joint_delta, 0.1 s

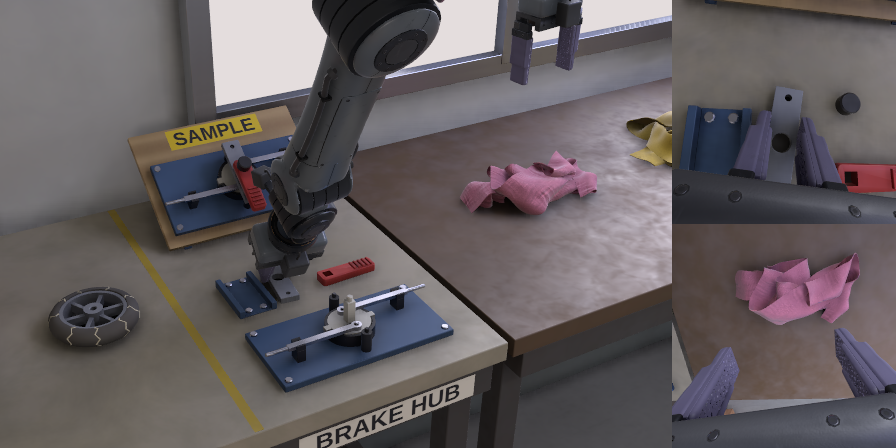R joints 31 -10 -16 57 -36 -89 -141, 552 -26 237, 0 0 -100, 28 -96 0, 94. L joints 24 39 -78 44 4 -3 -100, 482 441 20, 59 0 -81, 0 -100 0, 27. Torso joints 725. Base. Camera -606 781 759, 80 -32 -50, -37 -93 0

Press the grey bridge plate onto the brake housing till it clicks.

R501499499499501501500500 L498530502552496477502473 B500500500
